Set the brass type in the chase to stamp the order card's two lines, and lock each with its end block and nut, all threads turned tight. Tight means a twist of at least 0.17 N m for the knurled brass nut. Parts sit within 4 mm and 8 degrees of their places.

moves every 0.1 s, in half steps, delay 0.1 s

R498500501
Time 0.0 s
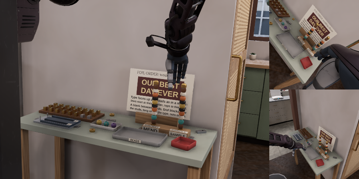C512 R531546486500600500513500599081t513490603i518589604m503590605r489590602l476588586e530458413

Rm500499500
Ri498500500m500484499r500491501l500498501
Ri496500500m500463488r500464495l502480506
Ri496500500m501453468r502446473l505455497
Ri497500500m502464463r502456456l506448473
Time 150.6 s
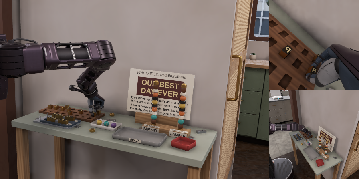C512 R457609607500600500539500592005t513527604i513552605m506536560r492534553l482533548e473531533

Rm500500497r500500498
R498486499r500500498l500500498
R498464499m500500497r500500498
R481450493
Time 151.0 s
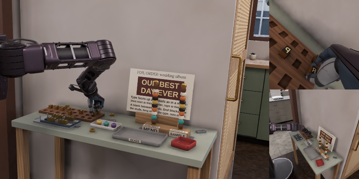C512 R457608607500600500539500592005t513527604i513552605m506536556r492534551l482533546e473530533

R454452479m500500498r500500498l500501498
R422464461
R394476447m500501499r500501498
R376484438
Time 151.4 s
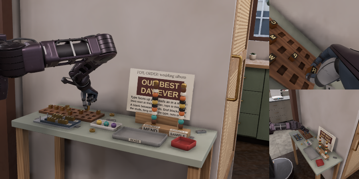C512 R447600603500600500539500592005t513527604i513552605m506536554r492534549l482534544e473525531

R369490436
R370498436m500501499r499501499l500501499e462502547
R372504439e438486566
R387510445e422470571
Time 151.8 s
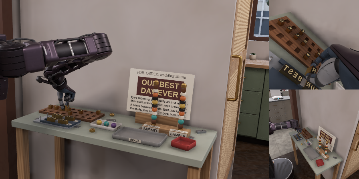C512 R423598590500600500539500592005t513527604i513552605m506538553r492535548l482535543e469524537

R411514456e424480562
R444526470e454506539
R476532483
R498528493
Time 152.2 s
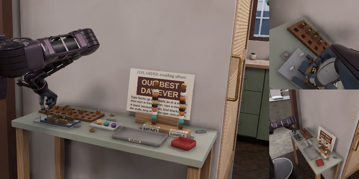C512 R407602583500600500539500592006t513527604i513552605m506538553r491535547l482535543e455522549

R501516498
hold
hold
hold
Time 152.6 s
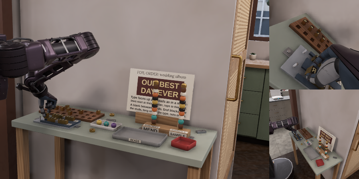C512 R408605582500600500539500592006t513527604i513552605m506538553r491535547l482535543e455525550

R501504498
R501512496
R501516496
R501516498
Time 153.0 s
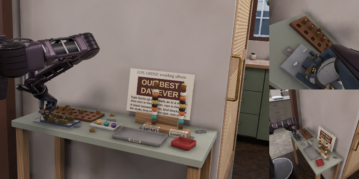C512 R408607582500600500539500592006t513527604i513552605m506538553r491535547l482535543e455526550

R501512496
R503508497
hold
R501502498
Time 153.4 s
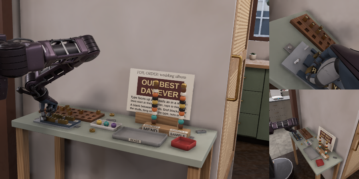C512 R409609581500600500539500592006t513527604i513552605m506538553r491535547l482535543e456528550

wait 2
Rt501512496i501489496r500501500
Rt500504499i500496499
Rt500499500i500501500r500499500
Rt500497500i501503500r500499500
Rt500496500i500504500
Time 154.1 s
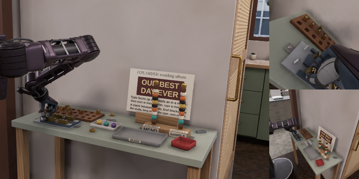C512 R409609581500600500539500592007t513526604i513553605m506538553r491536547l482535543e456528550

Ri500503500
hold
Rt500497500i500502500
R498496501
R498476501i500502500
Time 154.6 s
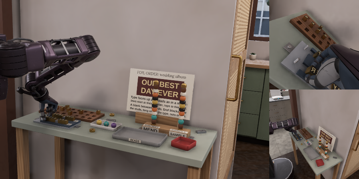C512 R409609581500600500539500592011t513523604i513556604m506538553r491535547l482535543e456528550

R504454501500498500500i500501501m500500501r500500501l500499501
R531450507500494500500t500499501m500499505
R566460517500490500500t499498501i499501501m500498506r500499505l500498504
R603474527500488500500m500499506r500499504l500499503
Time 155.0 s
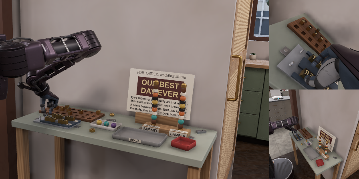C512 R411602582500600500537500593014t513521604i513558605m506537554r492535548l482535543e458522547

R626484532500484500500m499500505l501499505e586492402
R640490535500482500500r500500502e589518390
R642496534502482501500l501500503e576534395
R642500534502484499500m500500501r500500502e554534413
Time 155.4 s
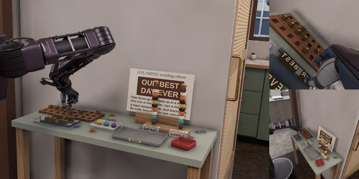C512 R434598588500600499528501596016t513519605i513559606m505536561r492534552l482533548e474520529

R638506535501484498500r500500502l500500501e534524437
R636512534501482498500e519520462
R628518532500482500500e510522478
R605526526502484499500r500500501e507534491
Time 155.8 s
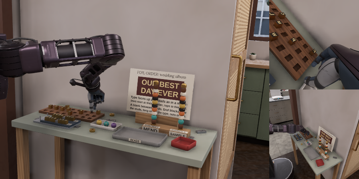C512 R461600594500600499517501599016t512519605i513559606m505536562r492534555l482533550e481524516

R574528519502488499500e502532501
R538520511
R511510505501496498500
hold
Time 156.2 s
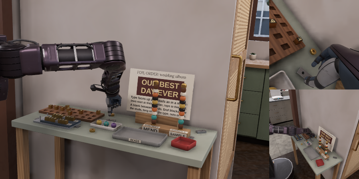C512 R478605598499600500509500600016t512519605i513559606m505536562r492534555l482533550e482530516

hold
hold
R497520497500504500500
R497540497500508500500
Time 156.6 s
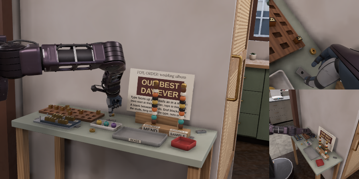C512 R478605599500600500508500600016t512519605i513559606m505536562r492534555l482533550e482530516

R497544497
R498530499
hold
hold
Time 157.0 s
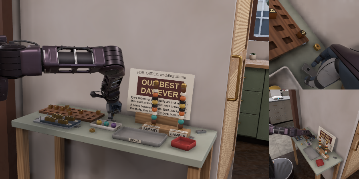C512 R478612598500600500511500599016t512519605i513559606m505536562r492534556l482533550e481534518

hold
hold
R498500499t500506500i500494500
hold
Rt500506500i500493500
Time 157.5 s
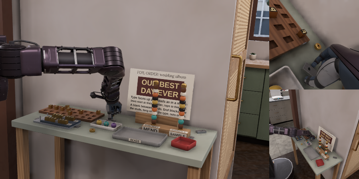C512 R478612598500600500511500599013t512522605i512557606m505536562r492534556l482533550e481535518

Rt501506498i501493498
Rt501512496i502487496m500500498r500500498l500500498
Rt501509497i502490497m500500497
Rt501513496i502487496r500500497l501500498
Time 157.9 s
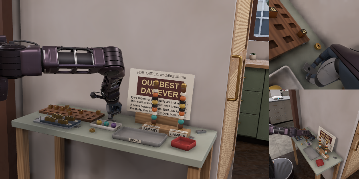C512 R478613598500600500511500599006t513527604i513553605m505536561r492534555l482533549e481535518

Rt501517495i503483494m500500497l501500498
R498484499t501517494i503482493r500500498
R498454499m500500497r500500498l500500498
R479434500500504500500t502515495i503484494r500500498l500500498
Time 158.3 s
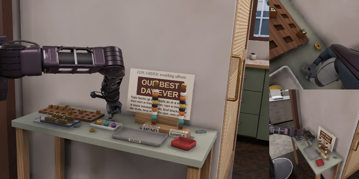C512 R478611598500600500511500599005t512527604i513552605m505536558r492533552l483533547e481534517

R447438497498506499500t502514496i502485495m500500497r500500498
R409454497498510499500t502513496i502486495r500500498l500501498
R376466498500512500500t502512497i501487496m500500498r500501498
R355476497500514500500t501511497i501489497m500501498l500501498
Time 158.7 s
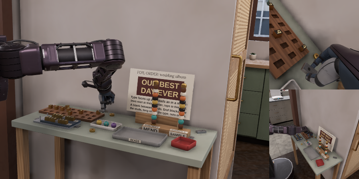C512 R467600598500600500516500599005t513527604i513552605m505536555r492533549l482534545e482528516

R350484495500516500500t501509497i501490497r500501499
R347492496500516500500t501508498i501492498r500501499l500501499
R347498496500516500500t501506498i501494498m500500501
R349504497500514500500t501504499i501495499m500500502r500501501l500500501e434514594
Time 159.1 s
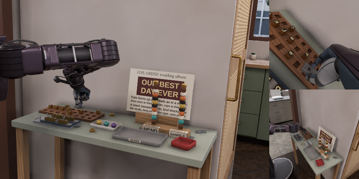C512 R438598597500600500526500596006t513526604i513553606m505537553r492535548l482535543e477529526

R354510496500514500500t501503499i501496499m500500503r500500502l500499502e413494602
R373520495499514502500t500504499m500500503r500500503l500499503e404476596
R404532496500512500500t500505499i500495499e415492574
R440530498500510500500t500506498i500494498
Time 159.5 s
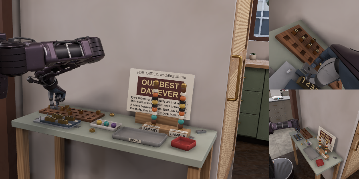C512 R412600597500600500536500593007t513526604i513553606m505537556r492535550l482534545e461529545

R473518499t501507498i501493498r500500499l501500500
Rt501506499i501494498
R499498498t500507498i501492498
Rt501511497i502489497m500500498r499500499l500500499
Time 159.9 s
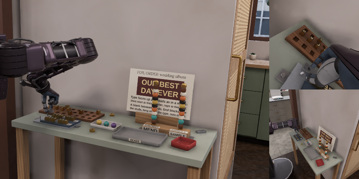C512 R406604597500600500539500592007t513526604i513553605m505537557r492535550l482534546e454530551

Rt501510497i502490497r499501498l500500498
R501500498500498500500m500500498
R501502498500496500500t501508498i501492498m500500498l500501499
R501504498t500507498i500493498m500500499
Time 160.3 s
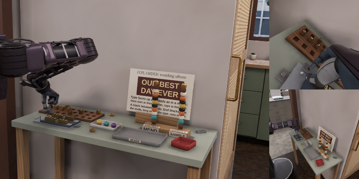C512 R406604596500600500538500593006t513526604i514552606m506537555r491536548l482534544e454530551

R499506498
R498510499t500505499i500494498m500500501r500500501
R498510499t501505499i501495499m500500502l500499501
R498508499t501504499r500499502
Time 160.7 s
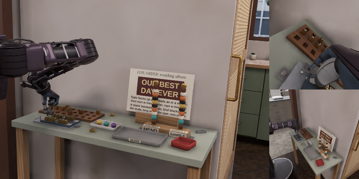C512 R407605596500600500537500593007t513526604i513553606m506537554r491536549l482535544e455531551

Rm500500502l501499502
Ri500496499m500500502
Rt500503500m500500502r500500501
Ri500497499m500500502r500500502l500500501
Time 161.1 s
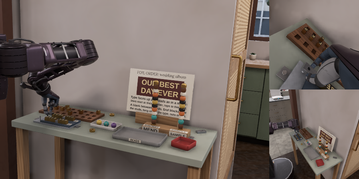C512 R407606596500600500537500593007t513526604i513553606m506537557r491535550l482534546e454532551

R498502499499502496500t500502499m500500502l500500502
R496508501496502491500t500502499i500498499m500500502r500499502e472492517
R495512503490504491500m500500502e462482523
R496512505484506498500t500504499i501496499e477480514
